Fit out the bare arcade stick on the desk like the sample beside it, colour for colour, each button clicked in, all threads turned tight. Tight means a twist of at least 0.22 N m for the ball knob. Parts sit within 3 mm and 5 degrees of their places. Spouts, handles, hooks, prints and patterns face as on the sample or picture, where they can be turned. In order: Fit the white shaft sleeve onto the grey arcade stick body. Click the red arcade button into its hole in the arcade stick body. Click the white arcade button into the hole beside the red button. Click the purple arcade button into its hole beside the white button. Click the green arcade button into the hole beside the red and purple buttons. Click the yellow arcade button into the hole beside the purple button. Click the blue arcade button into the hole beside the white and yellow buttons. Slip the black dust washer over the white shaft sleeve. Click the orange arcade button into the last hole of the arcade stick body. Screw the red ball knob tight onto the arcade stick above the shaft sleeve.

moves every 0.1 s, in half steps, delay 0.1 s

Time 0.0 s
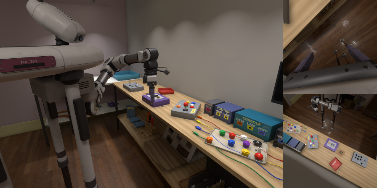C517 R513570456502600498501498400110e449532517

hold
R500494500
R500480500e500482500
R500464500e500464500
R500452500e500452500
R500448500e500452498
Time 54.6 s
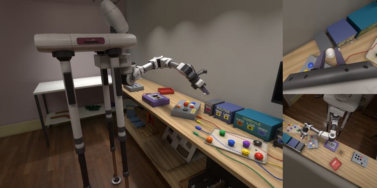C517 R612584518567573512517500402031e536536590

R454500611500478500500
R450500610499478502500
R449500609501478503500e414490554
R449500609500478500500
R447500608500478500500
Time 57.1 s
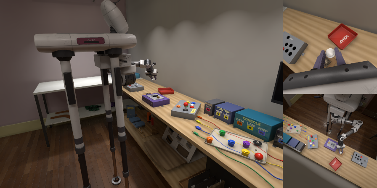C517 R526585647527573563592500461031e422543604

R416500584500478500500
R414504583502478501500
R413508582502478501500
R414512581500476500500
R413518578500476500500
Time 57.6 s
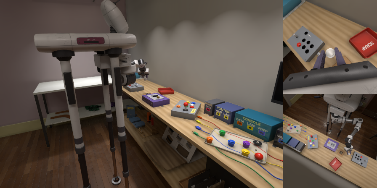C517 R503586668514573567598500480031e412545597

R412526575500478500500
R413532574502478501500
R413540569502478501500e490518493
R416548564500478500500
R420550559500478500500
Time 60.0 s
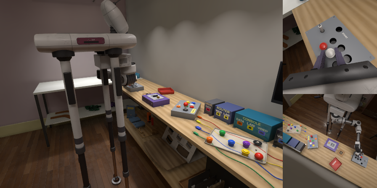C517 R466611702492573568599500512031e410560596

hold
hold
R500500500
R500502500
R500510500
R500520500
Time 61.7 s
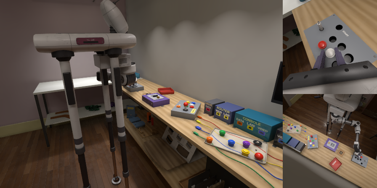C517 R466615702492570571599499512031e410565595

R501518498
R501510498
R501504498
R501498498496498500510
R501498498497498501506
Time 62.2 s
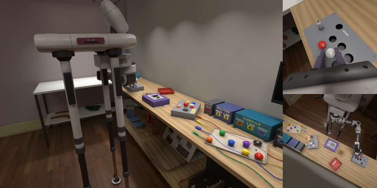C517 R466615702492573568599499512031e410563596

hold
hold
hold
hold
hold
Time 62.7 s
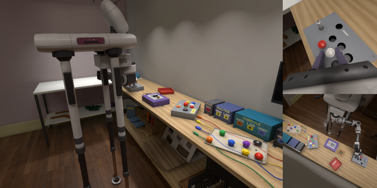C517 R466615702492573568599500512037e410562596

hold
hold
R502484496500502500500
R509468491
R533452472500510500500
R560450453500516500500
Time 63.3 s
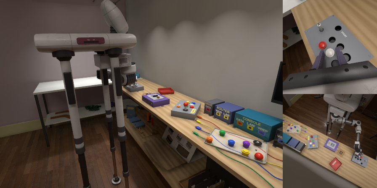C517 R467610700492573568599500511037e410560596

R577458437500522500500
R584472427500522500500
R587482422500522500500e500482500
R587490418500524500500e502482501
R587496415498524499500e508494506
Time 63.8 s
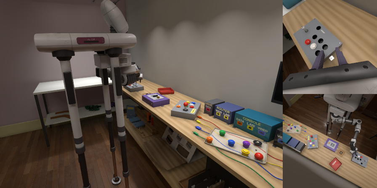C517 R486602685504573568600500494037e409555595

R585500414498522499500e511500508
R586496417500522500500
R585502414500524500500
R587498415498524499500
R585502414498522499500
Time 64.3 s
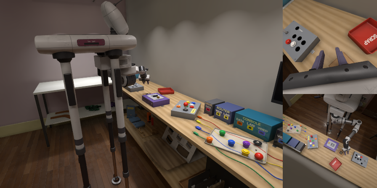C517 R510601661519573566596500472037e412554598

R582500415500522500500
R583500413500522500500e541496533
R581500412500524500500e552494535
R580500409498524499500e556494535
R577504407498522499500
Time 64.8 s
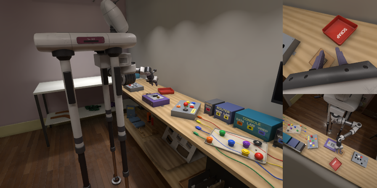C517 R532601638532573561588500453037e422553606

R577500407500522500500
R575500406500524500500
R573500405500524500500
R573500403500522500500e587496533
R573500403500522500500
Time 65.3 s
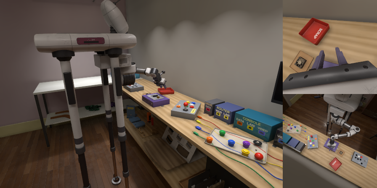C517 R550601617543573553578500438037e440555615

R571500402498522499500
R567498400498524499500
R566500399500524500500
R566500399500522500500e613498506
R564500398500522500500e611496501
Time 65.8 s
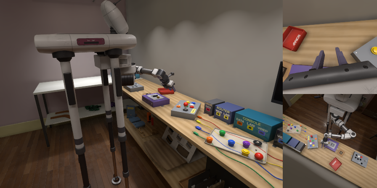C517 R568601591553573544564500423037e466555620

R560500396500524500500e608498492
R559502395500524500500e608502485
R559500395500522500500e609504479
R557498394500522500500e610502468
R553500392500522500500e604500463
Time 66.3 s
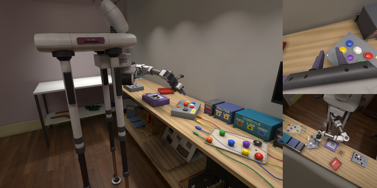C517 R586601562561573531545500411037e496555618

R551500391498524499500e598500457
R551500391498524499507
R550496390498522499500
R546504389500522500500
R546500389500524500500
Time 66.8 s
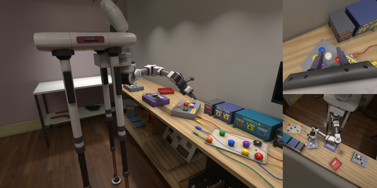C517 R600601533566573518527500404044e522555606

R544498388500524500500
R543498387500524500500e568496432
R541500386499522497500e567494427
R538498387499522497500e560498426
R536496386500524500500
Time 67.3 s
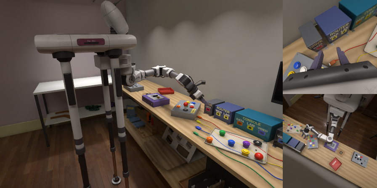C517 R611601504568573505507500400044e541555588

R535500385500524500500
R535500385498522499500
R533500384498522499500
R532500385500524500500
R532500385500524500500
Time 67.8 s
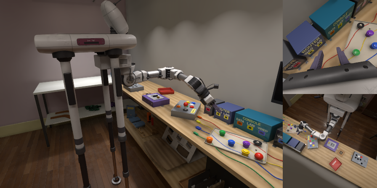C517 R620601474567573491486500401044e554556568

R532502385500524500500
R532504385499522497500
R532506385499522497500e520500411
R530512385500524500500e514506406
R527518387500524500500e509512407
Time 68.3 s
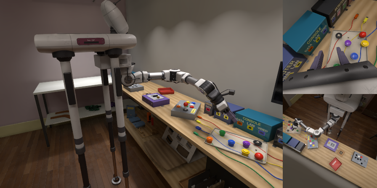C517 R629602444564573477466500406044e561557545

R522532396498522499500
R518542412498520499500
R511544442498514499500
R503538472
R504520493
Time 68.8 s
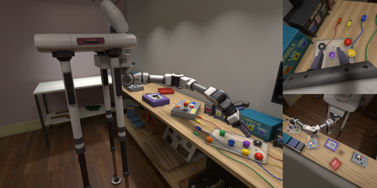C517 R633611422559573467452499413044e562562524

hold
hold
R499502502
hold
hold
hold
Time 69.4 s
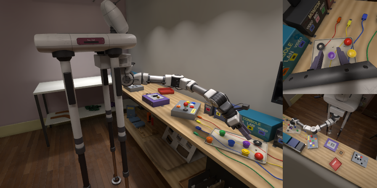C517 R633613422560573466452499412044e562564523

R500510500
R500520500
R500532500
R500534500
R500532500
R500524500502500501500
